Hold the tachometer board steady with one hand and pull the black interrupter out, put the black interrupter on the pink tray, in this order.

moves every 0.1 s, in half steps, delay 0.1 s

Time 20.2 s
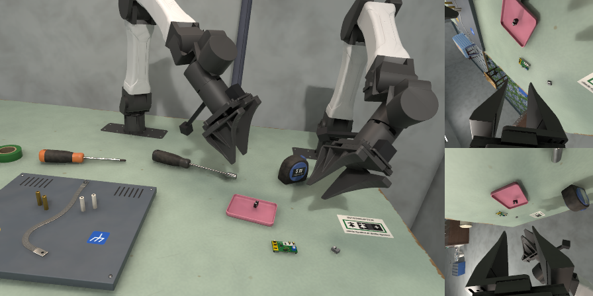C525 R516573393564566460550503586051 L550580372445572459578562505040

hold
hold
hold
hold
L502494512
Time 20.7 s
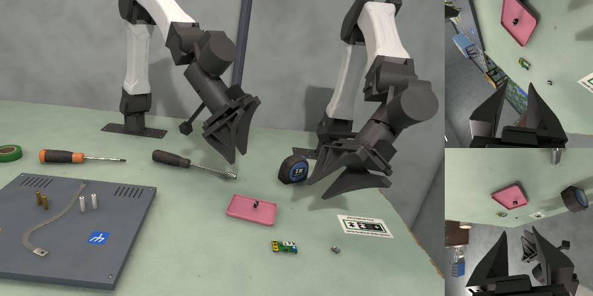C525 R516573393564566460550503586051 L550580372445572459578562505040

hold
hold
hold
hold
hold
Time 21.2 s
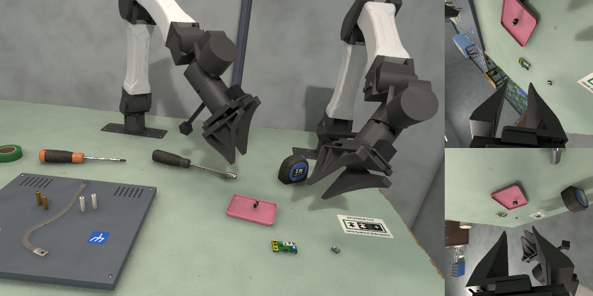C525 R516573393564566460550503586051 L550580372445572459578562505040

done
